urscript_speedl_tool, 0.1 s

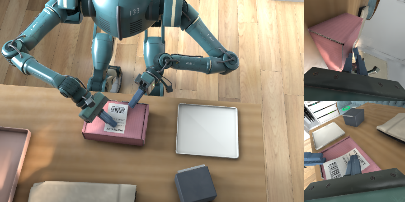R -136 1229 516, 71 55 -44, -52 0 -85, 0. L -66 1218 592, -57 21 -80, -3 -97 -24, 13. Base. Camera 1315, 1 90 45, 100 -1 0

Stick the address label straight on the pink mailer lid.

speedl(in_tool([-0.027, -0.014, -0.043, 0.00, 0.00, 0.00]), a=5) # right
rq_move(255) # right
speedl(in_tool([0.053, -0.032, -0.017, 0.00, 0.00, 0.00]), a=5) # left
rq_move(224) # left
set_base([0.000, 0.000, 0.00])
